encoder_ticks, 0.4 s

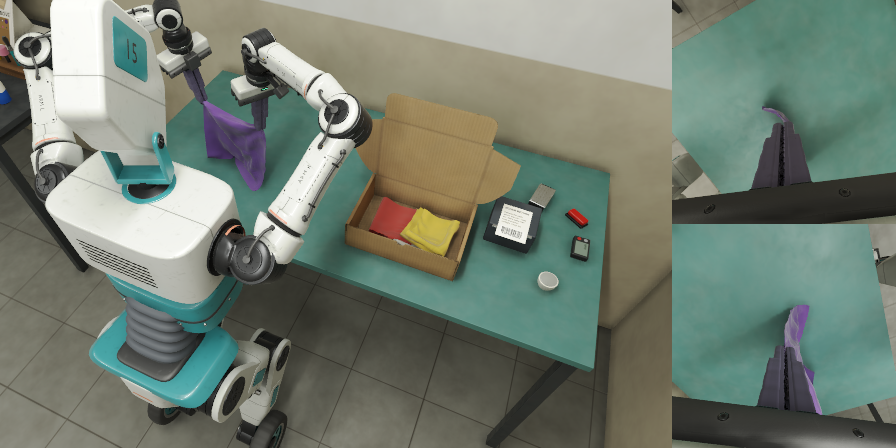R joints 126 17 -103 86 -57 78 9, 468 4 221, 11 19 -97, -84 55 1, 2. L joints 127 39 -106 91 112 -93 -62, 498 209 228, 15 1 -99, 92 -36 14, 3. Torso joints 257. Base. Camera -360 -579 1018, 58 25 -77, 40 -91 1
3481,2238,872,3022,1400,2938,2146,2,3498,2492,843,3080,3318,991,1343,3,257,0,0,2048

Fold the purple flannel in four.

3474,2276,897,2938,1378,2976,1892,0,3512,2418,854,2987,3327,981,1431,3,258,0,0,2048
